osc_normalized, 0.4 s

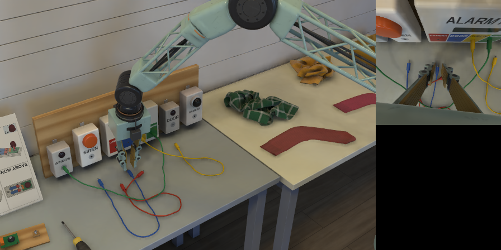R 612 -796 50, -3 -19 -98, -99 14 1, 23. Camera 1257 413 1127, -50 -66 -56, -80 59 1

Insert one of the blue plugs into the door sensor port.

[0.004, 0.015, -0.121, 0.000, 0.000, 0.000, 0.74]
